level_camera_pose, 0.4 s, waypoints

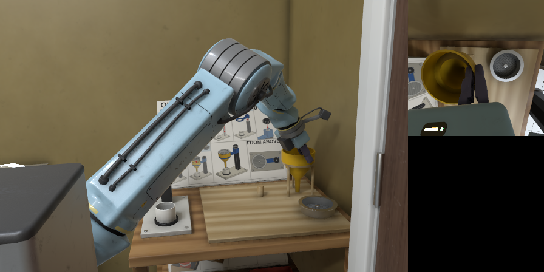R 266 279 866, 48 86 15, 30 0 -95, 3. Base. Camera 1258, -1 23 97, 100 5 0
R567570467548586515530500405003 B500500500

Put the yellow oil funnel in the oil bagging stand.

R564538465545586524548500412000
